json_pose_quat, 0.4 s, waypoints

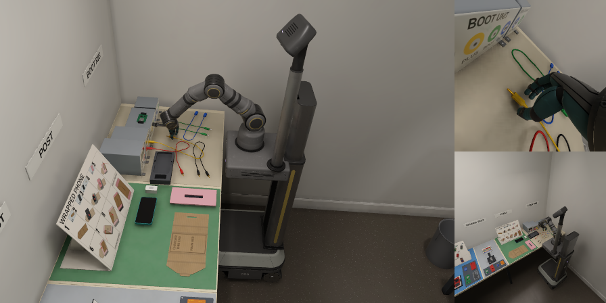R 456 -122 20, -1 0 -100, -24 -97 0, 28, tips 13 19 104, 20 59 105, 5 60 105. Base. Camera 264 1514 1314, -5 -76 -65, -100 0 8
{"arm": {"position": [0.456, -0.122, 0.020], "rotation": [0.000, 0.993, -0.122, -0.004], "gripper": 0.028, "thumb": [0.013, 0.019, 0.104], "index": [0.020, 0.059, 0.105], "middle": [0.005, 0.060, 0.105]}, "base": [0.000, 0.000, 0.000]}

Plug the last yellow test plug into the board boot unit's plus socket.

{"arm": {"position": [0.458, -0.122, 0.010], "rotation": [0.000, 0.993, -0.122, -0.002], "index": [0.020, 0.060, 0.105]}}
